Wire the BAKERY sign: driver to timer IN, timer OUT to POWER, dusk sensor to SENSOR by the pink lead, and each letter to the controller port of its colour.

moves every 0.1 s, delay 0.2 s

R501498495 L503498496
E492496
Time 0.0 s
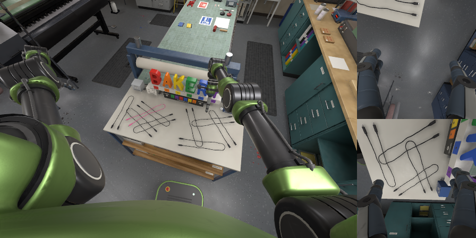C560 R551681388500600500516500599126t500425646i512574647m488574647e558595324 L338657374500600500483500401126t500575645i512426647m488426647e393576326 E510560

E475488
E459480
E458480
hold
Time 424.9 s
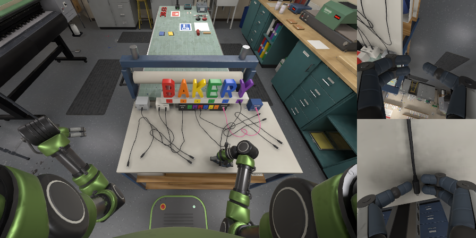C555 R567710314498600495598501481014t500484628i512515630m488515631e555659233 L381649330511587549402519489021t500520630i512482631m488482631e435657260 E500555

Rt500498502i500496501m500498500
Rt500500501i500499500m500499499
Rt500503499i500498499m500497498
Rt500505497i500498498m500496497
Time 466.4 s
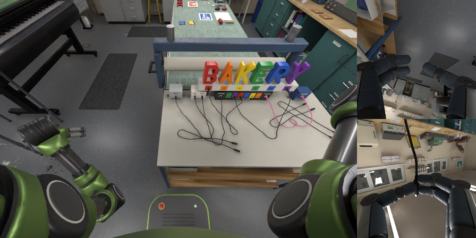C555 R674497318582521553446500584002t500491625i512510630m488510631e627570310 L381649329511587549402519489021t500520630i512482631m488482631e434657259 E500555

R457515505500493499500
R456517506500493498500
R456520506499493498500
R457525506499493498500
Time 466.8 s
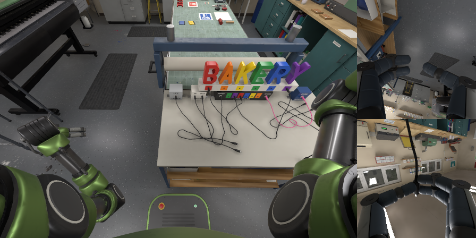C555 R660502320579519559440501580002t500491625i512510630m488510631e620574316 L381649329511587549402519489021t500520630i512482631m488482631e434657259 E500555

R458531506499493498500
R459539506500493499500
R460544507500493500500
R464548514498492501500
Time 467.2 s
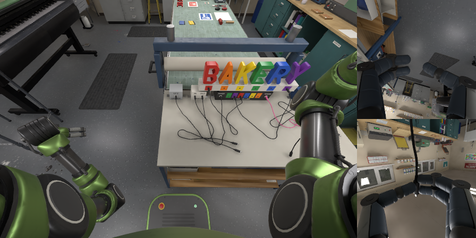C555 R647510323574518564434503575002t500491625i512510630m488510631e610580322 L381649329511587549402519489021t500520630i512482631m488482631e434657259 E500555

R467550522496492503500
R470555529492491505500
R472560534489491506500
R475563538487492507500
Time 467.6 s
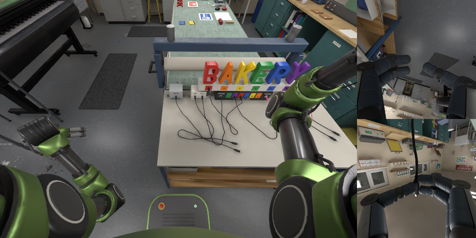C555 R635526328569520570428504569002t500491625i512510630m488510631e598594326 L381649329511587549402519489021t500520630i512482631m488482631e434657259 E500555

R477565540485492506500
R477567537484492506500
R475570532483492505500
R473572527483490505500
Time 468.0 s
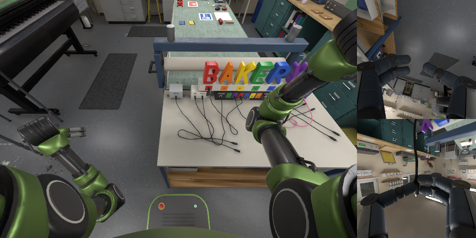C555 R627546340560534572422508562002t500491625i512510630m488510631e585611323 L381649329511587549402519489021t500520630i512482631m488482631e434657259 E500555

R472573524482488505500
R472573519482485506500
R472573515481483507500
R474573518481482508500
